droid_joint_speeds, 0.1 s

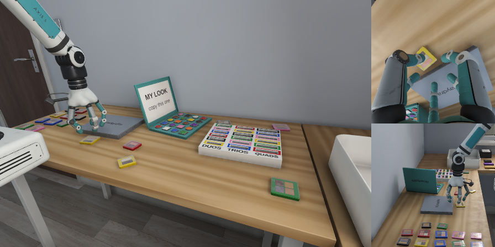R joints -2 4 139 0 36 4, 402 12 54, 1 0 -100, 100 -4 1, 70, tips 0 -41 147, 39 -12 147, 24 37 149, -23 38 149, -39 -13 147. Torso joints 531. Base. Camera -115 -586 333, 86 33 -38, 34 -94 -4

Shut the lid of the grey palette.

[0.01, -0.67, 0.09, 0.00, 0.58, 0.00, 0.58, 0.000, 0.000, 0.000, 0.000, 0.000, 0.000, -0.005, -0.012, -0.007, 0.001, -0.011, -0.002, 0.000, 0.000, 0.000, 0.001, 0.000, 0.000, 0.00]
